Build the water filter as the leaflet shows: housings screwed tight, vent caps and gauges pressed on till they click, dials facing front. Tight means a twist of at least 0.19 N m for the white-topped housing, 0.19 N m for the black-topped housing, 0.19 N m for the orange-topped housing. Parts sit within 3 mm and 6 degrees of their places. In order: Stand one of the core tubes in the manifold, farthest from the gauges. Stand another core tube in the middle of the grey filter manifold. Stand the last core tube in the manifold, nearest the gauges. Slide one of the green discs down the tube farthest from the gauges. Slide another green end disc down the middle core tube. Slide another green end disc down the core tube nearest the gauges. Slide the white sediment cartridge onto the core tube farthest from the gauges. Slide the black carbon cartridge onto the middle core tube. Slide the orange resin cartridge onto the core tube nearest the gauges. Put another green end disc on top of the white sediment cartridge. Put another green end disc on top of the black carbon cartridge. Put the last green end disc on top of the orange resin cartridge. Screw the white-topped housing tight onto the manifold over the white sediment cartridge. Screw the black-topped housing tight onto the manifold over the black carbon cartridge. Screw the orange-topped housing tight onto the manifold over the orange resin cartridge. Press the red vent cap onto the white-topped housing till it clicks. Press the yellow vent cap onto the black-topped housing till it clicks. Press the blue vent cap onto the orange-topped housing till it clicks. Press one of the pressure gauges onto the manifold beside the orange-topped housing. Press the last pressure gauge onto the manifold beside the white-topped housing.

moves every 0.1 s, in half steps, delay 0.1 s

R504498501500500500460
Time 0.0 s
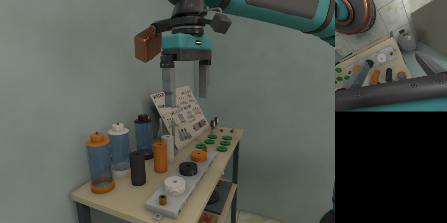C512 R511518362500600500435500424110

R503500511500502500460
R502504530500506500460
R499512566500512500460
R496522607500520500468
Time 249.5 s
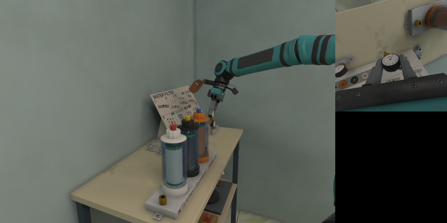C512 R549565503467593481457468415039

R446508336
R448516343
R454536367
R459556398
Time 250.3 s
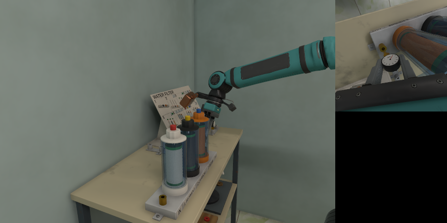C512 R537576470467592481458468415039

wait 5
R502498501
hold
hold
hold
R502502499
R504506499
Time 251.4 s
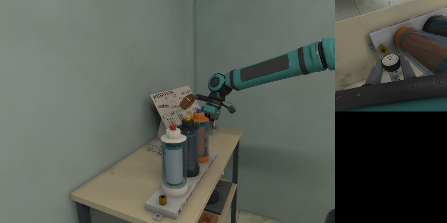C512 R537577470467592481458467416039

R504516499
R502524499
R502532499
R502536499
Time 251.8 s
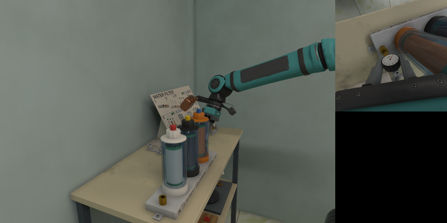C512 R537580470467592481458467416039

R502536499
R500530500
R501522498
R502520499
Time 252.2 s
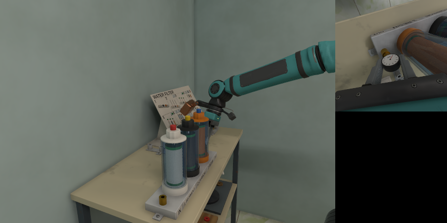C512 R537584470466592481458467416039

R502512499
R502504499
R502496499
R502490499
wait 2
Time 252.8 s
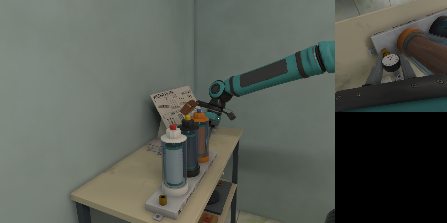C512 R537584470466592481458467416039

hold
R502490501501500498510
R502490501501500498508
hold
hold
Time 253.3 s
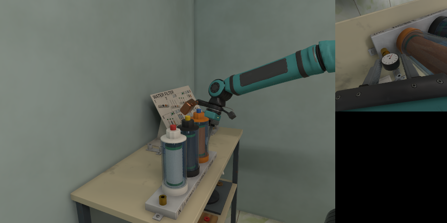C512 R537583470467592481457467416047

R502496499
R506482502
R513464506
R523442515502500501500
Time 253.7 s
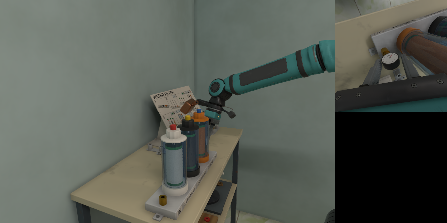C512 R538581471467593481457467416047

R531426528504500499500
R543424559512500493500
R550434594520500489506
R554456627528502483500
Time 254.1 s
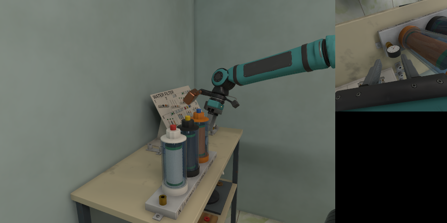C512 R543571476468594484457471414050

R554478649533502479500
R553494661538502478500
R551502667542500477500
R551506667544500478500
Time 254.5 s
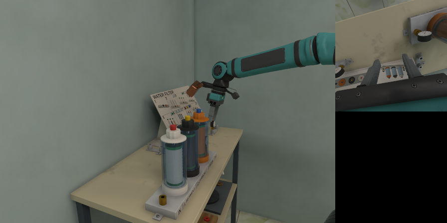C512 R551568500478598502454491412053

R551508667544500478500
R549512667544500478500
R545518659542500479500
R535536637534500483500
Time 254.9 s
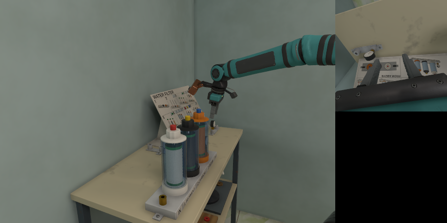C512 R559569527490596524455517413053

R524552609526500489500
R514556573
R506546543509500497500
R503528520
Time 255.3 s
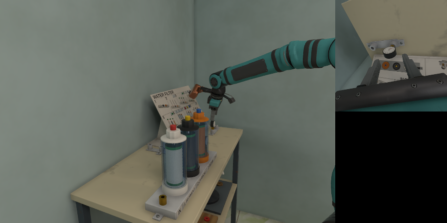C512 R562578545496593537456532416053

hold
hold
hold
hold
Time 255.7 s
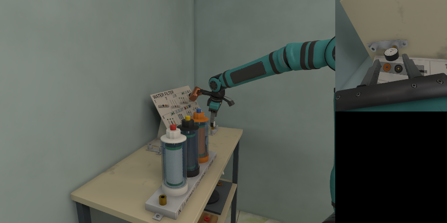C512 R562580547496592538456533416053

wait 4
R499508502
R498522506
R499536512
R500544515
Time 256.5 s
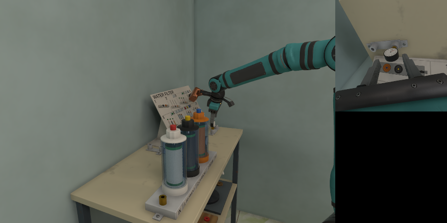C512 R562582547496592538456533416053

R500542515
R501534511
R500520506
R499508502500500500460
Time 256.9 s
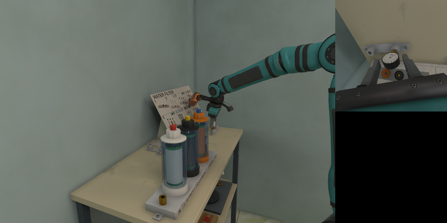C512 R562589550496592538456533416053

R501500498500500500460
R501498498500500500460
hold
hold
hold
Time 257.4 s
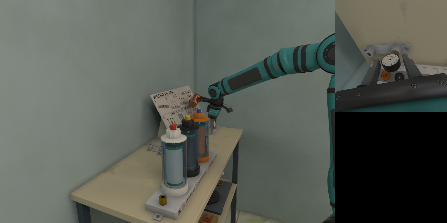C512 R562590550496592538456533416053

R501498498500500500460
R501498498500500500490
R501494498500500500490
R501478498500500500490
R499456496
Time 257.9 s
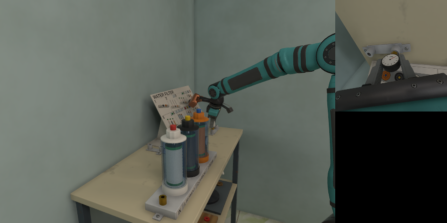C512 R562590550496593538456533416039

R497426491
R492402479
R482388449
R469384416
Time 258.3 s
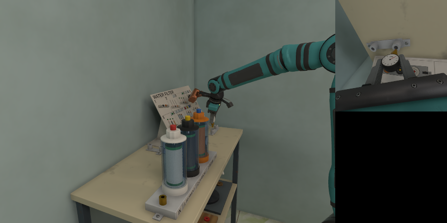C512 R561578548496593538456532416039

R457394385
R447406368
R444416358
R443422354
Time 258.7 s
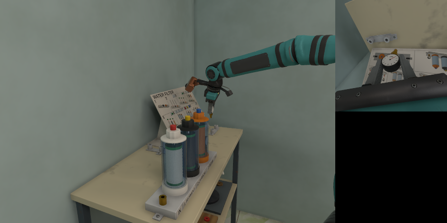C512 R556563533497592538456533416039

R443426352
R443428352
R443428352
R443428352
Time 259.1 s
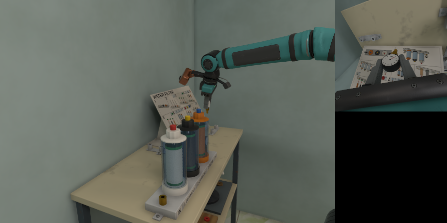C512 R546551510497592538456533416039

R443426352
R443426352
R442428351
R443428352
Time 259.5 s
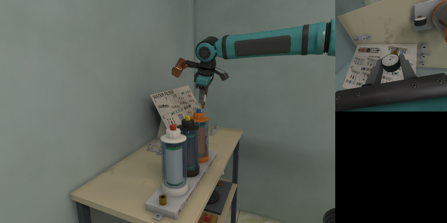C512 R537539486497592538456533416039

R443428352
R442430351
R442434350
R440438349
